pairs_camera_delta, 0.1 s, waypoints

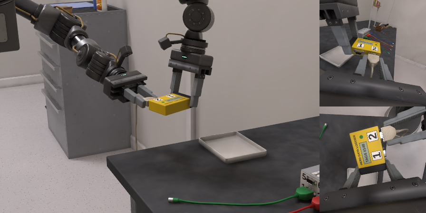R 61 -19 1264, -18 97 15, -65 -23 73, 65. L -31 -14 1263, 64 46 -62, -76 23 -61, 30. Camera 517, -2 -95 -31

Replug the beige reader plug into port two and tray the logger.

R: position x=+2 y=+1 z=-2 rotation rx=+0.5 ry=+0.6 rz=+0.6 grip=-10 | L: position x=+2 y=+0 z=+0 rotation rx=-0.2 ry=-0.1 rz=+0.0 grip=-30
